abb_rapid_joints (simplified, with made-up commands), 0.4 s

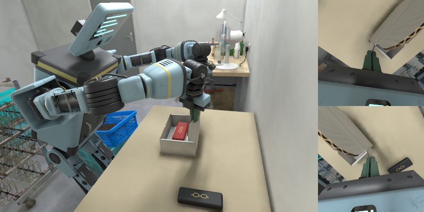R joints 131 20 -102 70 113 -82 -12, 598 -97 1040, 0 17 -98, 86 -50 -9, 2. L joints 119 31 -80 73 97 -96 -18, 600 181 1040, -1 -17 -98, -87 -48 9, 2. Torso joints 423. Base. Camera 663 -791 1452, -26 86 -45, 97 25 -8
T_ROB_R: MoveAbsJ [131.2,20.4,-102.4,69.5,113.4,-82.0,-12.4], v10, fine, tool0;
T_ROB_R: g_MoveTo 1.9;
T_ROB_L: MoveAbsJ [118.7,30.6,-80.3,72.5,97.3,-95.5,-17.7], v10, fine, tool0;
T_ROB_L: g_MoveTo 1.9;
Set_torso [422.6];
Set_base [0.0,0.0,0.0];

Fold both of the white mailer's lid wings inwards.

T_ROB_R: MoveAbsJ [133.3,22.3,-104.7,79.4,108.5,-76.8,12.4], v100, fine, tool0;
T_ROB_R: g_MoveTo 0.0;
T_ROB_L: MoveAbsJ [118.4,34.1,-81.5,83.6,92.9,-91.5,6.3], v150, fine, tool0;
T_ROB_L: g_MoveTo 0.1;
Set_torso [426.4];
Set_base [-0.1,0.0,0.0];
